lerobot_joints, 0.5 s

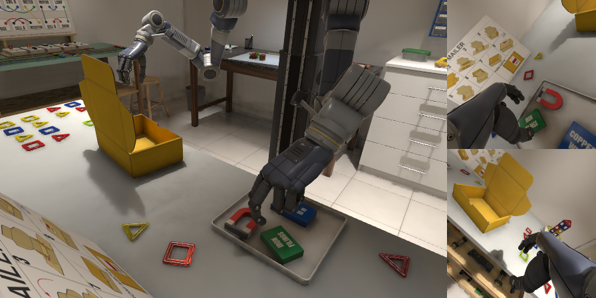R joints 99 32 -61 114 60 -85 -28, 410 -382 938, 16 5 -99, 95 26 16, 57, tips 15 11 124, 23 82 125, 6 83 125, -10 40 66, -21 39 59. L joints 29 37 1 77 27 -87 -44, 568 358 881, 1 1 -100, -94 34 -1, 59, tips 15 -10 124, 24 -84 125, 6 -84 125, -10 -40 66, -21 -39 60. Torso joints 581. Base. Camera 925 557 1209, -64 -61 -47, -70 72 3
{"right_j1.pos": 98.7, "right_j2.pos": 32.4, "right_j3.pos": -61.1, "right_j4.pos": 113.8, "right_j5.pos": 59.8, "right_j6.pos": -84.8, "right_j7.pos": -28.0, "right_grip.pos": 59, "right_thumb_x.pos": 15.1, "right_thumb_y.pos": 10.9, "right_thumb_z.pos": 124.3, "right_index_x.pos": 23.4, "right_index_y.pos": 82.5, "right_index_z.pos": 125.2, "right_middle_x.pos": 6.5, "right_middle_y.pos": 82.9, "right_middle_z.pos": 125.1, "right_ring_x.pos": -9.9, "right_ring_y.pos": 40.3, "right_ring_z.pos": 66.0, "right_little_x.pos": -20.9, "right_little_y.pos": 39.5, "right_little_z.pos": 59.3, "left_j1.pos": 28.6, "left_j2.pos": 36.6, "left_j3.pos": 0.8, "left_j4.pos": 76.9, "left_j5.pos": 27.3, "left_j6.pos": -86.8, "left_j7.pos": -44.5, "left_grip.pos": 62, "left_thumb_x.pos": 15.2, "left_thumb_y.pos": -9.6, "left_thumb_z.pos": 124.3, "left_index_x.pos": 23.5, "left_index_y.pos": -84.1, "left_index_z.pos": 125.2, "left_middle_x.pos": 6.2, "left_middle_y.pos": -83.9, "left_middle_z.pos": 125.4, "left_ring_x.pos": -9.8, "left_ring_y.pos": -40.2, "left_ring_z.pos": 66.3, "left_little_x.pos": -21.0, "left_little_y.pos": -39.0, "left_little_z.pos": 59.5, "t1.pos": 581.3, "forward.pos": 0.0, "left.pos": 0.0, "turn_left.pos": 0.0}

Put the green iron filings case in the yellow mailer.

{"right_j1.pos": 98.6, "right_j2.pos": 32.3, "right_j3.pos": -61.1, "right_j4.pos": 113.9, "right_j5.pos": 59.7, "right_j6.pos": -84.7, "right_j7.pos": -28.0, "right_grip.pos": 59, "right_thumb_x.pos": 15.1, "right_thumb_y.pos": 11.1, "right_thumb_z.pos": 124.3, "right_index_x.pos": 23.4, "right_index_y.pos": 82.5, "right_index_z.pos": 125.2, "right_middle_x.pos": 6.5, "right_middle_y.pos": 83.3, "right_middle_z.pos": 125.1, "right_ring_x.pos": -10.0, "right_ring_y.pos": 39.7, "right_ring_z.pos": 66.0, "right_little_x.pos": -20.6, "right_little_y.pos": 39.5, "right_little_z.pos": 59.3, "left_j1.pos": 28.7, "left_j2.pos": 36.7, "left_j3.pos": 0.9, "left_j4.pos": 76.6, "left_j5.pos": 27.4, "left_j6.pos": -86.6, "left_j7.pos": -44.5, "left_grip.pos": 62, "left_thumb_x.pos": 15.2, "left_thumb_y.pos": -9.5, "left_thumb_z.pos": 123.9, "left_index_x.pos": 23.5, "left_index_y.pos": -84.3, "left_index_z.pos": 125.2, "left_middle_x.pos": 6.4, "left_middle_y.pos": -83.8, "left_middle_z.pos": 125.2, "left_ring_x.pos": -10.2, "left_ring_y.pos": -40.6, "left_ring_z.pos": 66.9, "left_little_x.pos": -20.8, "left_little_y.pos": -38.9, "left_little_z.pos": 59.5, "t1.pos": 581.3, "forward.pos": -1.7, "left.pos": 2.5, "turn_left.pos": 0.0}
